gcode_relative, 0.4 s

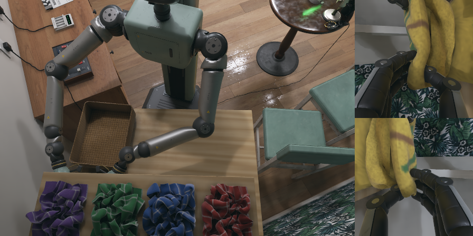R 857 -164 900, 76 60 -26, 20 16 97, 5, tips 0 -16 146, 23 2 147, 0 7 148, -23 1 146. L 817 -34 891, 94 -20 -27, -26 6 -96, 7, tips 0 15 146, 23 -3 147, 0 -10 147, -23 -7 146. Base. Camera 756 330 2008, -35 -15 -93, -33 94 -3

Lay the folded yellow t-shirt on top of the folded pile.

T1 G91 G1 X-19.6 Y-6.5 Z-12.5 A-3.1 B3.4 C0.0 S0.0
T2 G91 G1 X-19.6 Y-7.1 Z-12.2 A0.8 B4.9 C0.1 S0.0
